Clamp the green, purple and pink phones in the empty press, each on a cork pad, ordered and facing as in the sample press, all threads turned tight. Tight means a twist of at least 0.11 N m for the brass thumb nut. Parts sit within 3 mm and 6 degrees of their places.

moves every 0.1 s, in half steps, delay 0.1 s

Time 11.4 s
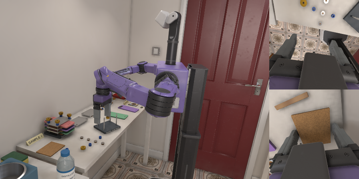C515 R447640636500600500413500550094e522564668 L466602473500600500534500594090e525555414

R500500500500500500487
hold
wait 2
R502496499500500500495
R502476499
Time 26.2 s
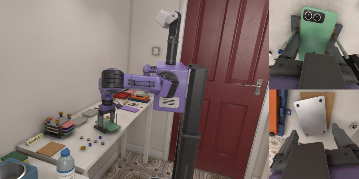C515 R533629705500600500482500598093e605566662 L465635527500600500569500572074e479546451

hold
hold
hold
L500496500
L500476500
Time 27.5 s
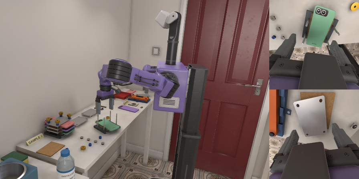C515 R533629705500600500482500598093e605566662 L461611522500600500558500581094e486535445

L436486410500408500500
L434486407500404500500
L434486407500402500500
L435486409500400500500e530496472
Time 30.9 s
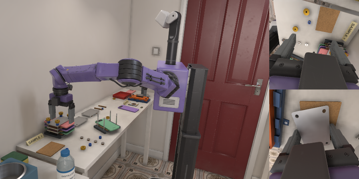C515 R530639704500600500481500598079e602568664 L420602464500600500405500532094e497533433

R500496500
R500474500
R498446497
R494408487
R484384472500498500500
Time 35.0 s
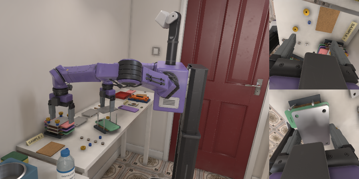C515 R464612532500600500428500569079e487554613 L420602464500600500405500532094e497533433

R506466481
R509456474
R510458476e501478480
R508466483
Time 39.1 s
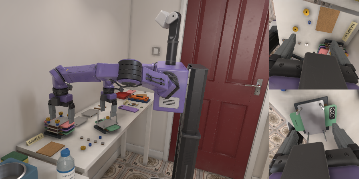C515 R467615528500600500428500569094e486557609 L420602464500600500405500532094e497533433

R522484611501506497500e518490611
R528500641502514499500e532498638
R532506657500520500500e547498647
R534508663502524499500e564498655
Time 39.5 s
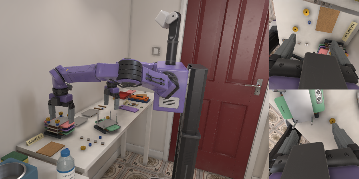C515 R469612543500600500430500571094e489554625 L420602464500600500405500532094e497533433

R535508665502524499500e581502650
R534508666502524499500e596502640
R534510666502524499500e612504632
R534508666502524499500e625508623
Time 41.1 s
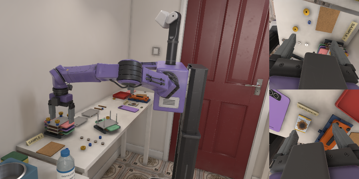C515 R499616654499600499476501597094e579559676 L420602464500600500405500532094e497534433

R584508651502524499500
R587508649502524499500
R589508648501524497500
R588510646501524497500
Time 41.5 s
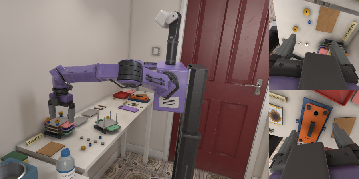C515 R513617679499600499489501599094e595561669 L420602464500600500405500532094e497534433

R583514639502520499500
R570534620502516499500
R554556594
R536570560503506498500
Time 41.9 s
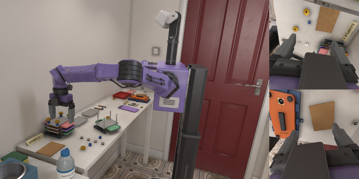C515 R526620701499600499500501600094e602563665 L420602464500600500405500532094e497534433

R521568534
R510548515
hold
hold
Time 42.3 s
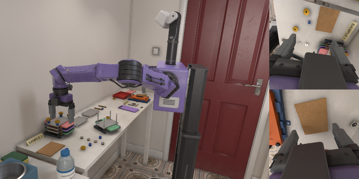C515 R529630707500600500502500600094e601565665 L420602464500600500405500532094e497534433

R501502502
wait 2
R488512501
R477524501
R474540501500498500500
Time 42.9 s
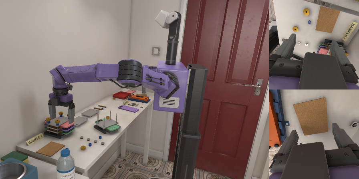C515 R529631707500600500502500600094e601565665 L420602464500600500405500532094e497534433

R481546501
R490542500
R497532499
R499518498
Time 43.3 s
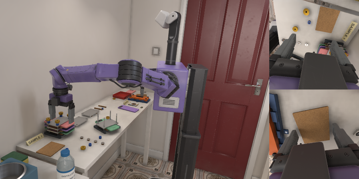C515 R525638707500600500501500600094e597566667 L420602464500600500405500532094e497534433

hold
R500502500
hold
hold
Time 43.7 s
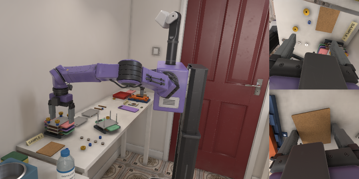C515 R525640707500600500501500600094e597566668 L420602464500600500405500532094e497534433

R500500500500500500487
hold
R500500500
hold
R500488500
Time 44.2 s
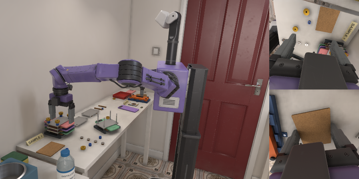C515 R525640707500600500501500600086e597566668 L420602464500600500405500532094e497534433

R500466500500500500495e507504495
R496436491500498500500
R489410476500496500500
R477406448500486500500
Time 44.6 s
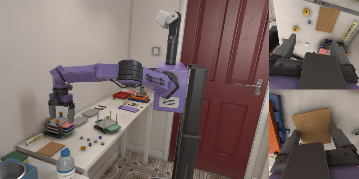C515 R525634706500600500500500600086e598566667 L420602464500600500405500532094e497534433

R461422418499472498500
R445446392499456498500
R433468374499442498500
R429482364498434501500
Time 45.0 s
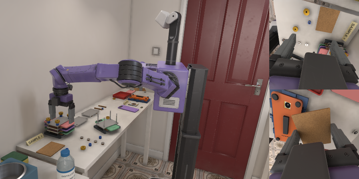C515 R518621693500600501483499599086e599563667 L420602464500600500405500532094e497534433

R427486358498430501500
R429488357498432501500
R428488355497434499500
R431490356499436498500
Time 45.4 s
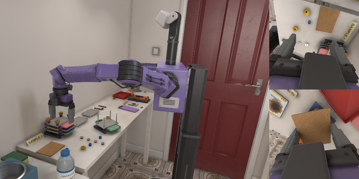C515 R506619669500600501447499585086e591562671 L420602464500600500405500532094e497534433

R434490354500436500500
R437490352498438501500
R441490349498440501500
R445490349498442501500
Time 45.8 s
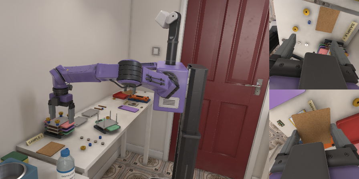C515 R495617645500600501420500560086e574560677 L420602464500600500405500532094e497534433

R448490346498442501500
R453488346498442501500
R456488344498440501500
R460488343498440501500
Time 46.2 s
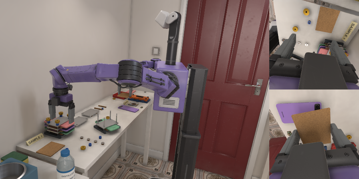C515 R487616623500600501406500534086e550556678 L420602464500600500405500532094e497534433

R465488342498440501500e342478436
R467488341498438501500e348482420
R469488342497438499500e357486404
R471488341497436499500e368490392
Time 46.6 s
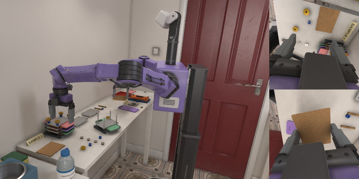C515 R480613593500600501400500494086e522552669 L420602464500600500405500532094e497534433

R473488339498434501500e380496381
R473488339498432501500e393502372
R474488341498430501500e408510369
R474486341498434501500e422508362
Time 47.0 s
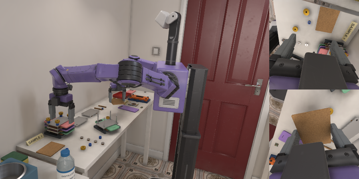C515 R476611567500600501410501457086e501550650 L420602464500600500405500532094e497534433

R473486339497440499500e436512357
R474486348498454501500e452508359
R475490364497470502500e467506370
R480500393e481508401
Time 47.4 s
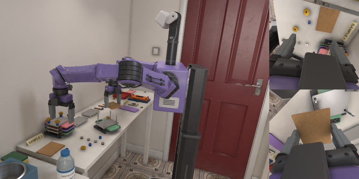C515 R472609544501600501427501432086e489551626 L420602464500600500405500532094e497534433

R486516430e490514432
R491522462e495518465
hold
R497508495
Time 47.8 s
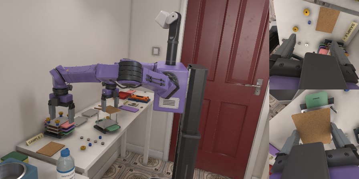C515 R469611530500600500431500427086e487553612 L420602463500600500405500532094e497534433

R497502499500500500500
hold
R500500500
hold
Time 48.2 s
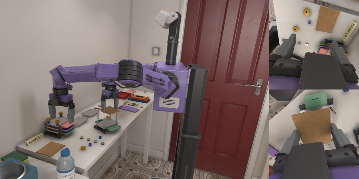C515 R469612529500600500432500427086e487554611 L420602464500600500405500532094e497534433

hold
R489506491
R480514482
R483524482
R490530490
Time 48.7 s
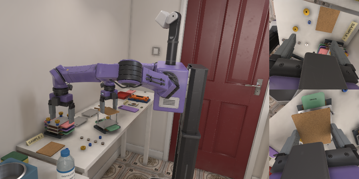C515 R467613527500600500431500427086e486555609 L420602464500600500405500532094e497534433

R498540497500500500500
R500548500e501536497
R500562500
R500574500
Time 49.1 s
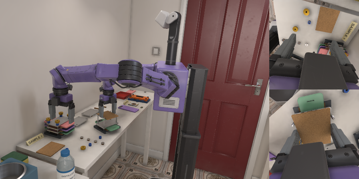C515 R466620526500600500431500427086e486558608 L420602464500600500405500532094e497534433

R500566500
R500550500
hold
R501512502
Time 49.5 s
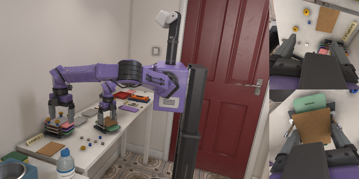C515 R466631526500600500431500427086e487565607 L420602464500600500405500532094e497534433

hold
hold
hold
R500500500500500500510
R500500500500500500507
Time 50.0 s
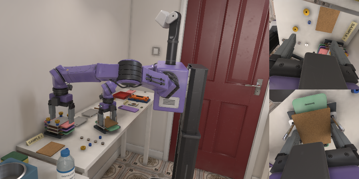C515 R466632526500600500431500427086e487565607 L420602464500600500405500532094e497534433

hold
hold
R500496500
R500476500e499494503
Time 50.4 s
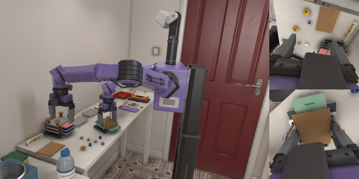C515 R466632526500600500432500427093e487565607 L420602464500600500405500532094e497534433

R500452500
R500416500
R502390503e498436508 Le500502500
R507390517e500438522
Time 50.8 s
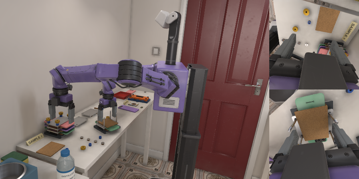C515 R466622526500600500431500427093e486562607 L420602464500600500405500532094e497534433

R514410539500498500500e504448541
R524448574500494500500e509472576
R533482606502490499500e517490607
R539508631502488499500e529510631
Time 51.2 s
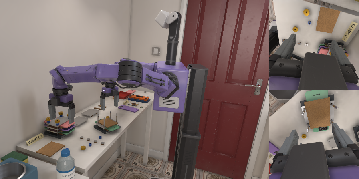C515 R469609534499600500433499426093e487553614 L420602463500600500405500532094e497534433

R545522644501486497500e543516640
R548528649501486497500e558520645
R549530650502486499500e572526644
R549530650502486499500e588526639
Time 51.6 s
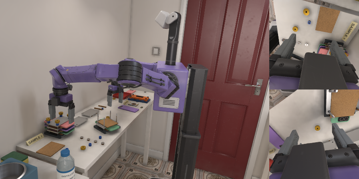C515 R476611557500600499439499421093e493555637 L420602464500600500405500532094e497534433

R549530653502486499500e605528632 Le500498500
R549530653502486499500e622524625
R549530653502486499500e638522614
R551532652502486499500e654518601
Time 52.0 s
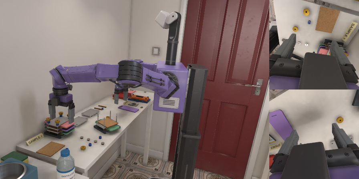C515 R483616583499600499445499416093e510559660 L420602464500600500405500532094e497534433

R550532648502486499500e660508582
R545538634503488498500e652508563
R538544612e628500541
R526552577e586502523
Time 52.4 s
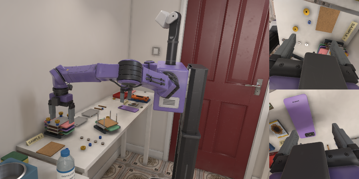C515 R491622606500600499452499412093e536562675 L420602464500600500405500532094e497534433

R514554546502498499500e547506509
R506540520
hold
hold
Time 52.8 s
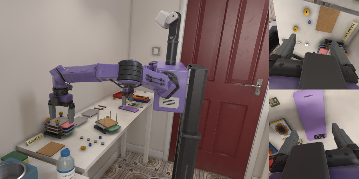C515 R493629614500600500453500412093e547562678 L420602464500600500405500532094e497534433

hold
hold
R507514495
R512530492
R513544491
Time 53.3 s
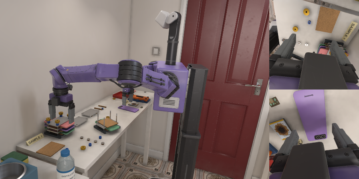C515 R494630614500600500453500412093e547563678 L420602464500600500405500532094e497534433

R508548494
R506542498
R502530499
R500518500
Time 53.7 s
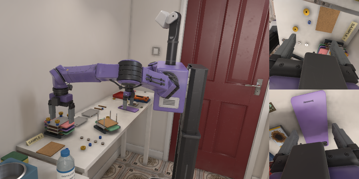C515 R495637613500600500453500412093e546565677 L420602464500600500405500532094e497534433

R500508500
hold
hold
R500500500500500500474
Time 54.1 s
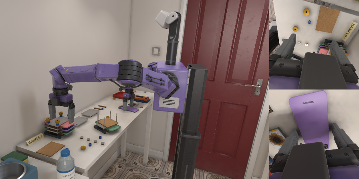C515 R495640613500600500453500412093e546565677 L420602464500600500405500532094e497534433

hold
hold
hold
R500496500
R500478500500500500492
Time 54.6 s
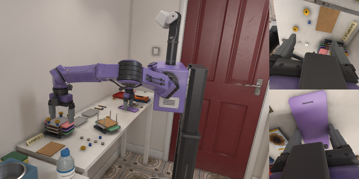C515 R495640613500600500453500412074e546565677 L420602464500600500405500532094e497534433

R499454496
R493430478500502500500
R487416456500504500500
R473422422500506500500e411496476
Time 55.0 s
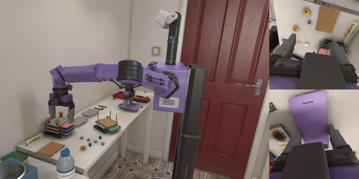C515 R495634612500600500453500412074e546564677 L420602464500600500405500532094e497534433

R463438392500510500500e373500456
R455452371500512500500e349498436
R453458360500514500500e345490415
R452458356500514500500e353484399
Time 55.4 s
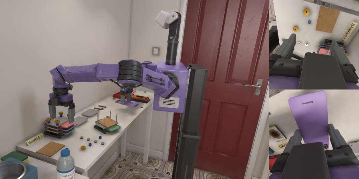C515 R490623597500600500448500415074e527563671 L420602464500600500405500532094e497534433

R452458356498514501500
R452460356498514501500
R452462356498514501500e401466374
R451460354498514501500e415472365
